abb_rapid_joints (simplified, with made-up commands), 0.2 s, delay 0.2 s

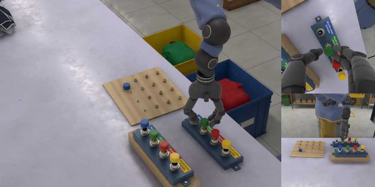R joints -29 127 22 119 -63 22 29, 620 -473 997, 0 1 -100, -38 93 1, 30, tips 0 -27 177, 15 26 178, -15 26 178. Torso joints 626. Base. Camera 1848 -162 2124, -71 -32 -62, -38 92 -4
MoveAbsJ [-28.9,126.8,21.7,119.3,-62.7,21.6,28.6], v10, fine, tool0;
g_MoveTo 30.4;
Set_thumb [0.0,-27.1,177.0];
Set_index [15.2,25.8,178.2];
Set_middle [-15.2,25.8,177.8];
Set_torso [625.8];
Set_base [0.0,0.0,0.0];

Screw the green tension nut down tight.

MoveAbsJ [-27.6,129.0,18.7,119.7,-59.4,21.9,-15.8], v60, fine, tool0;
g_MoveTo 30.3;
Set_thumb [0.0,-27.5,177.4];
Set_index [15.2,25.4,178.1];
Set_middle [-15.2,25.9,177.7];
Set_base [0.0,-0.1,0.0];
